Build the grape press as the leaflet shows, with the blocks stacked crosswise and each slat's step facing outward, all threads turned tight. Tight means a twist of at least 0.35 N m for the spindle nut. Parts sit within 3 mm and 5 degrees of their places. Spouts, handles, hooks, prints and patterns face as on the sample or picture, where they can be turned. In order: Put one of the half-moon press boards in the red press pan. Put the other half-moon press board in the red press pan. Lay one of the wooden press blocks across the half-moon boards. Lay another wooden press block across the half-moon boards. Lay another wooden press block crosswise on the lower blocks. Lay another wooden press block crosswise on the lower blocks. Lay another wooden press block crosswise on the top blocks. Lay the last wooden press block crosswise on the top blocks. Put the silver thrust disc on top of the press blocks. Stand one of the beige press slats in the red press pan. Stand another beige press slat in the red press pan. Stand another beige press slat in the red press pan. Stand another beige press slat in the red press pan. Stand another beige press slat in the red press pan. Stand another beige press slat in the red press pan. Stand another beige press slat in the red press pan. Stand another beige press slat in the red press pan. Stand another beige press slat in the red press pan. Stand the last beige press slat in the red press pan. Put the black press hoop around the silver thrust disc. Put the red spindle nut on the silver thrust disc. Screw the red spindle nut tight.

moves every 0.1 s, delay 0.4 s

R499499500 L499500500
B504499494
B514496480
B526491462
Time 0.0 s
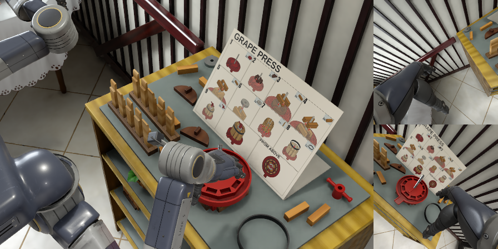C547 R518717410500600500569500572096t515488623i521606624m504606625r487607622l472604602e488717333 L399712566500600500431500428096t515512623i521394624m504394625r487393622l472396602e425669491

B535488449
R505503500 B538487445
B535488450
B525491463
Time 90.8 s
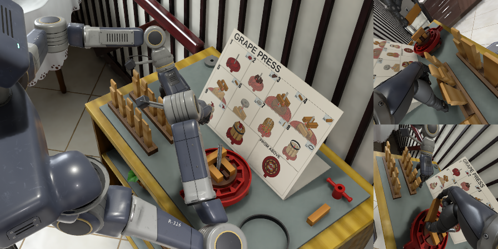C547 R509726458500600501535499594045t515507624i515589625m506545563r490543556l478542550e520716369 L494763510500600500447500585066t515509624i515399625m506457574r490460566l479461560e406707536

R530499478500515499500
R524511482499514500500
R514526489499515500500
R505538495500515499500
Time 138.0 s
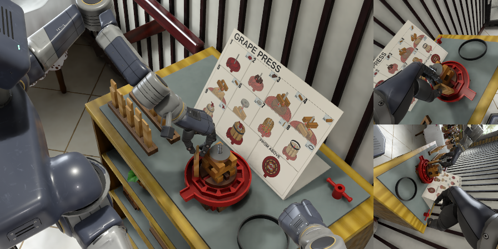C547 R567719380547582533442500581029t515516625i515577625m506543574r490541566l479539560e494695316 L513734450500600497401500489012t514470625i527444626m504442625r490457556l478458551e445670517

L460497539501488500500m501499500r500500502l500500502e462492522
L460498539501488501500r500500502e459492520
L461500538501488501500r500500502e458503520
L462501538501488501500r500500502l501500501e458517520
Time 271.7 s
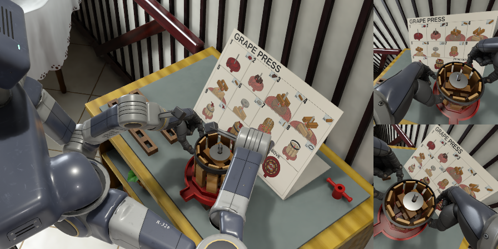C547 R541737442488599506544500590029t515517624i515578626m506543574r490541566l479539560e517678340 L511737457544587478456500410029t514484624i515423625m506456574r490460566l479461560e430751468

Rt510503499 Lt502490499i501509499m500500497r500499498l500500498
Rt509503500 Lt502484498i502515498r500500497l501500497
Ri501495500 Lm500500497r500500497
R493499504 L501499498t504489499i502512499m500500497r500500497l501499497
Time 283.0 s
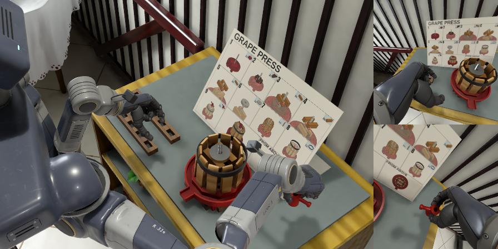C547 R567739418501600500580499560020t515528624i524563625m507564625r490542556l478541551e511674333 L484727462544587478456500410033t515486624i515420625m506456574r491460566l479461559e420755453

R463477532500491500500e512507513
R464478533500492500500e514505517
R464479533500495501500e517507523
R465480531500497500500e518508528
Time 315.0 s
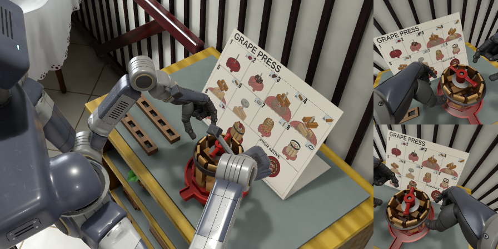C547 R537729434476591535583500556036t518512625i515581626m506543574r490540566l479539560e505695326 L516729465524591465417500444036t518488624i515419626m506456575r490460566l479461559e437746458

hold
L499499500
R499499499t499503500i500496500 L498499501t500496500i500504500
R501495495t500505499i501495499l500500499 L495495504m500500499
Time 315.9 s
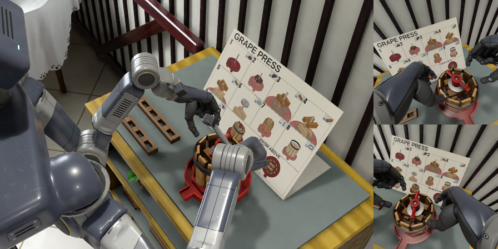C547 R536726435476591535583500556029t515517624i515577625m506543574r490540566l479539559e506693326 L517726463524591465417500444029t515484624i515423626m506456574r490460566l479461559e440744457

Li500499500
R498500500
hold
hold
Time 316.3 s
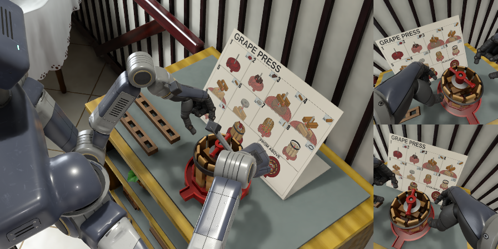C547 R537729432476591535583500556028t515517624i515577625m506543574r490540566l479539560e504695325 L515729465524591465417500444028t515483624i515423625m506456574r490460566l478461560e437746458

R498503501 L499504499
R498508501 L499509499
R499512501 L499512500
R499514501 L499513500
R498513501e499505500 L498513499
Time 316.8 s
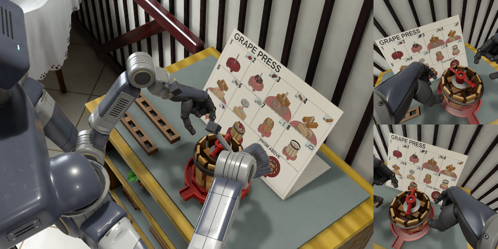C547 R537730432476591535583500556029t515517624i515577625m506543574r490540567l479539560e504696325 L515730465524591465417500444029t515483624i515423625m506456574r490460566l478461560e436747458

R498511501e499503499 L498512499
R499509500 L499509500
R499507501 L499507499
R496503503 L501503497
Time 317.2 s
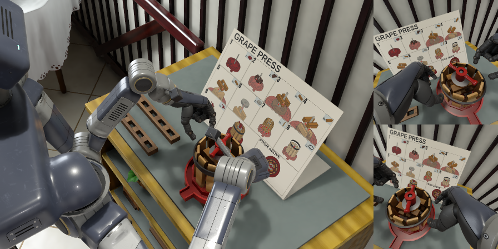C547 R537736433476590535583500556029t515517624i515577625m506543574r490540567l479539560e504699325 L515736465523591465417500444029t515483624i515423625m506456574r490460566l478461560e432750458

R494500506 L503500494
R494499507 L503499493
R494499507 L503499494
R495497505 L502497496
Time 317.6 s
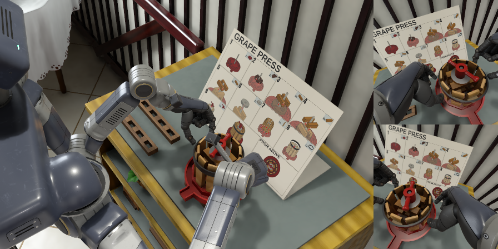C547 R536739433476591535583500556029t515517624i515577625m506543574r490540567l479539560e504700325 L515739464524591465417500444029t515483624i515423625m506456574r490460566l478461560e430751458

R496496504 L501496496t503500501i501501500
R496495504 L500496497
R496495504t504500501 L500496498t505500500i502501500
R496497504i502499501 L501496498t505500500
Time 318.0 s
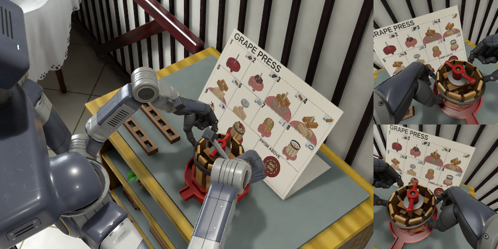C547 R535739435476591535583500556029t513516624i514577625m506543574r490540567l479539560e505700327 L517739463523591465417500443029t512483624i514422625m506456574r490460566l478461560e431750457

R497498504t505501501 L501497498t506500500
Rt506501500
R496499504i502499500 L500499497t506500501i502501501
R495501504t506500500 L500501497i502502501
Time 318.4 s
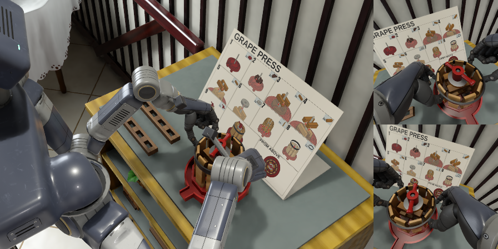C547 R536738435477591534583500556029t512516624i514577625m506543574r490540567l479539560e505700327 L517738463523591465418500443029t512484624i514422625m506456574r490460566l478461560e432750457

R495502504t507500500 L500502497t506500500
R495501503 L500501496i502502500
R495501503 L500501496t507499500
Rt507501500i502498499
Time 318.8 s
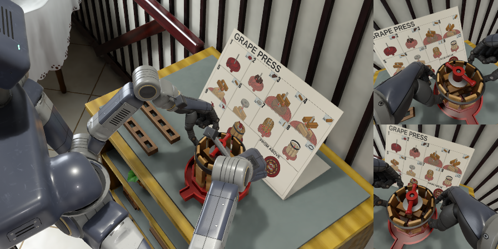C547 R536738435477591534583500556029t513517624i515578626m506543574r490540567l479539560e506700327 L517738463523591465418500443029t513484625i514423626m506456574r490460566l478461560e432750458

hold
hold
Rt507501500 Lt507499500
Rt508497501i502502501 Lt507502500i502498499
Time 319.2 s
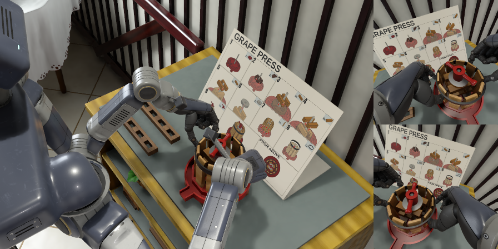C547 R536739435477591534583500556029t514517624i515577625m506543574r490540567l479539560e505701327 L517739463524591465418500443029t514484624i515423626m506456574r490460566l478461560e431750458

R496499502t508496501 L499500498t507503500i502497499
R498499500i501503501 L497500500i502496500
R500499498t507496500 L495499503t507503500
R501498495 L494498505t506503500
R502491494t503498500i499500500e498493496 L494491506i499500500
R502482495t499499500e500487496 L495482506t499501500i498500500
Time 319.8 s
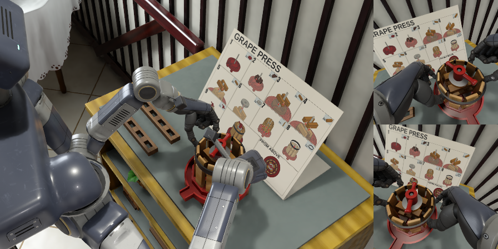C547 R536739435476591535583500556032t516514625i517579626m506543574r490540567l479539560e505701327 L517739463523591465417500444032t516486624i517421625m506456574r490460566l478461560e431750458

R499473500t495501500 L498474501t495499500
R495471505t494502500 L502471496t494499500e523484494
R492481509 L505481492
R492494510 L505494490
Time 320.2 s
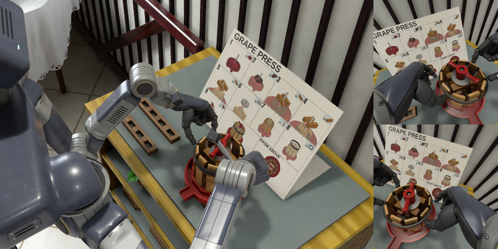C547 R538735433476591535583500556036t521511625i516580626m506543574r490540567l479539560e504698325 L515735466524591465417500444036t521488624i516419625m506456574r490460566l478461560e433749458

L502500493
R497500502 L500500498
hold
hold
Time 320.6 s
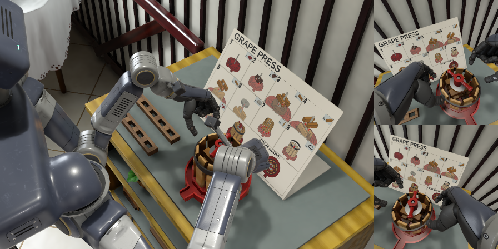C547 R536727435476591535583500556034t515513625i516580626m506543574r490540567l479539560e506694326 L517728463523591465417500444035t515487624i515419625m506456574r490460566l478461560e439745457

R499495489t500495500i500505500 L488495505t500504500i500496500
R500490477t500487500i500513500 L477490510t500513500i500487500
R499486468t500482500i500518500e477497477 L468486512t500518500i500482500
R498485464e474498477 L464485513
R500484464i500506499e474500479 L465485514
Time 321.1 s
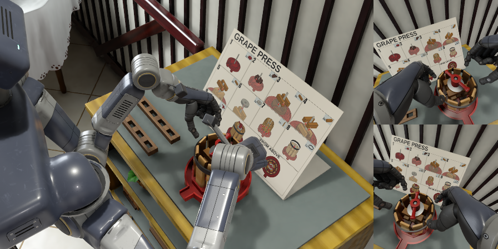C547 R535727436476591535583500556034t515513625i516581626m506543574r490540567l479539560e506694326 L517728462523591465417500444035t515487624i515419625m506456574r490460566l478461560e439745456

R500486468e477501483 L469486514500500500500e506495501
R500490477 L478487511e511487473
R500494485 L485493507e511481453
R500496489 L488498502e507483460
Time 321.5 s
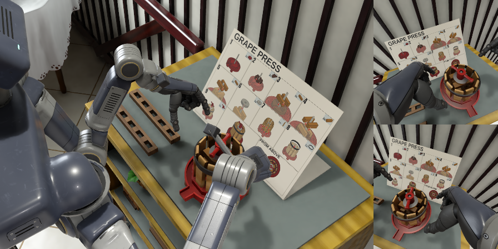C547 R535722421476591535583500556062t515495625i515600626m506543574r490540567l479539560e495693317 L504722468524591465417500444062t515505624i515400625m506456574r490460566l478461560e439745458

R499497493 L492499501e504490480
hold
hold
hold
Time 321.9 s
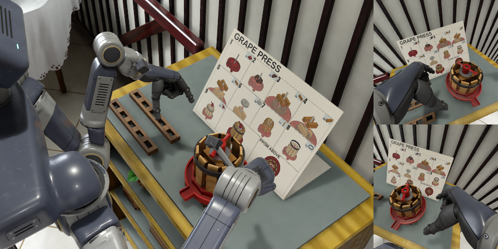C547 R536718412476591535583500556061t515494625i516596627m506543574r490540567l479539560e489694313 L496718472524590465417500444063t515506624i515400625m506456574r490460566l478461560e442739445

hold
hold
hold
hold
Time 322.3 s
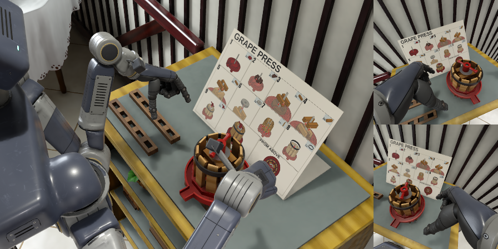C547 R536718411476591535583500556061t515494625i516596627m506543574r490540567l479539560e489694313 L495718472524591465417500444063t515506624i515400625m506456574r490460566l478461560e443738443

hold
hold
hold
hold
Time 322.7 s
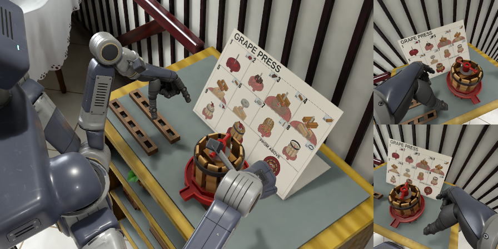C547 R536718411476591535583500556061t515494625i516596627m506543574r490540567l479539560e489694313 L495718472524591465417500444063t515506624i515400625m506456574r490460566l478461560e443738443

hold
hold
hold
hold
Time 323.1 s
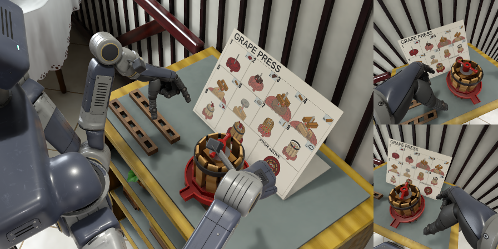C547 R536718411476591535583500556061t515494625i516596627m506543574r490540567l479539560e489694313 L495718472524591465417500444063t515506624i515400625m506456574r490460566l478461560e443738443

hold
hold
hold
hold
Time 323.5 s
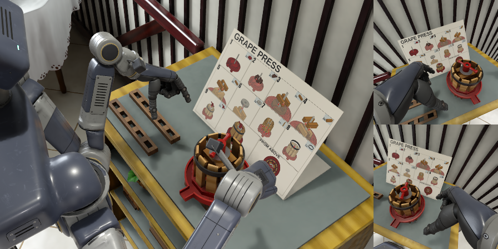C547 R536718411476591535583500556061t515494625i516596627m506543574r490540567l479539560e489694313 L495718472524591465417500444063t515506624i515400625m506456574r490460566l478461560e443738443

done
